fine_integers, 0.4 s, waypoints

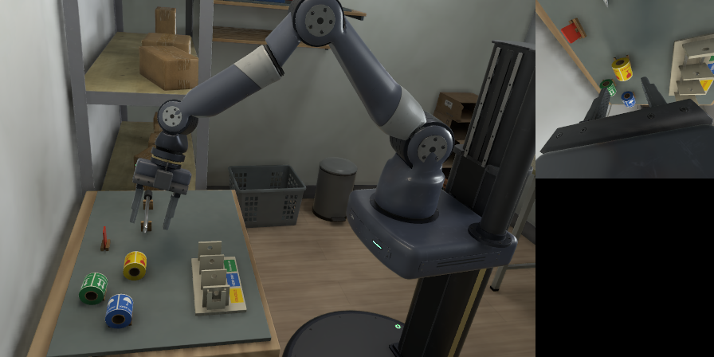R 652 -51 130, 29 25 -92, -96 10 -27, 58. Base. Camera 698 764 625, -31 -85 -43, -95 30 9
65167,-5129,12979,-18737,20073,-175,5840,0,0,0

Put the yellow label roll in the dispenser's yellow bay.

68549,-2757,3769,-18815,19913,-270,5840,1,-2,0
